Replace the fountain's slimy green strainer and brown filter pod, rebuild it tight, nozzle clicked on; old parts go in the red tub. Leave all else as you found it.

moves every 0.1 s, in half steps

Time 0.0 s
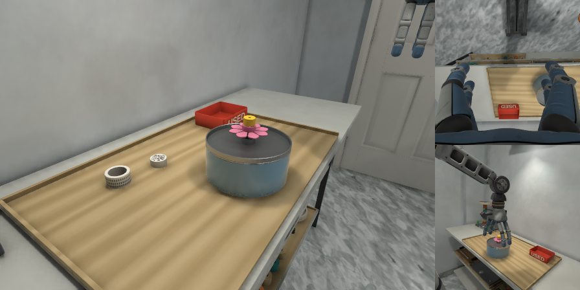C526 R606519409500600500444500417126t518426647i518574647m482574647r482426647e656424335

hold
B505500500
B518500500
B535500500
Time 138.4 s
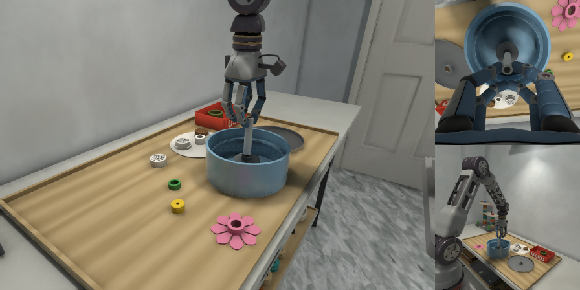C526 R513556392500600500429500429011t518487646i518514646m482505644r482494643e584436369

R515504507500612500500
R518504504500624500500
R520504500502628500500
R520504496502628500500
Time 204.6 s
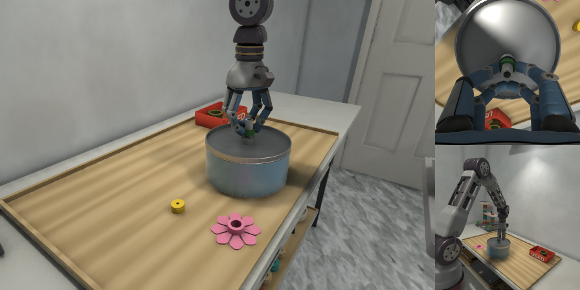C526 R514561393500600500408500460021t518481646i518519646m482506642r482494642e582437371

R518504500502626500500
R520504498502626500500
R520504494502628500500
R517504490502628500500
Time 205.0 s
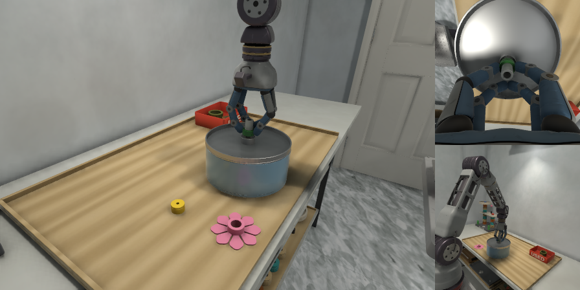C526 R518561393500600500410500545021t518481646i518519646m482506642r482494642e585436370

R515504487502628500500
R510504483502628500500
R506504481500626500500
R502504480500626500500
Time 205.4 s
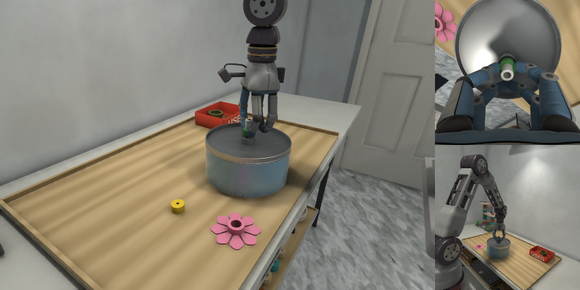C526 R520562390500600500488500599021t518481646i518519646m482506642r482494642e586435369

R498504480500628500500
R494504480502628498500
R490504483500628498500
R487504485500626498500
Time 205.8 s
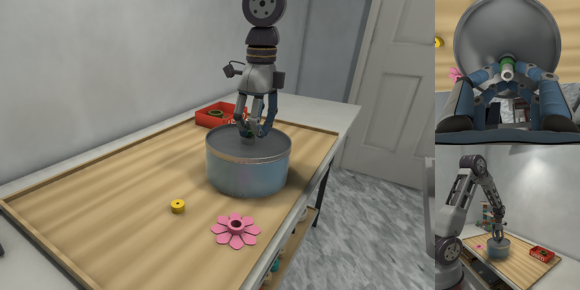C526 R519562386500600500560500580021t518481646i518519646m482506642r482494642e586435367

R485502489500624500500
R485504491502610500500
R487504495500588500500t501509496i499486495m500496498r500504498
R492504499500554500500t500503499i500495499m500499500r500501500
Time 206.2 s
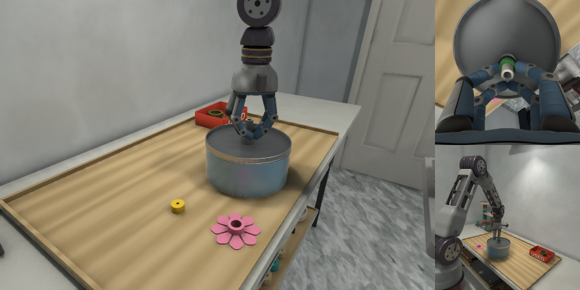C526 R517562385500600500599500512022t518481646i518519646m482506642r482494642e584436367

R496502500500526500500t500499500i500500501m500501500r500499500
R498502500500510500500i500501500
Rt500499500m500501500r500499500
Ri500501499m500501500r500499500
Rt500497500i500503500m500503500r500497500
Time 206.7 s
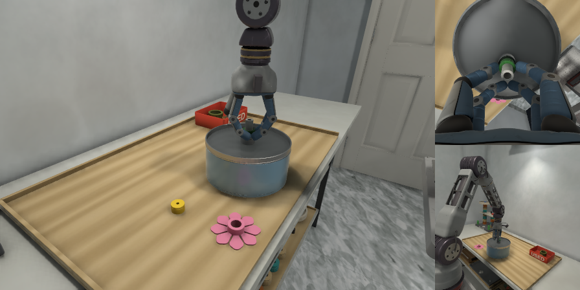C526 R516562385500600500600500505026t518479646i518521646m482508643r482492643e584436367

Rt500494500i500506500m500509502r500491502
R500500500500496500500t500495500i500504500m500513503r500487503
R500500500500492500500t500498500i500502500m500512503r500488503
R504500500500474500500t500501500i500499500m500509502r500492502
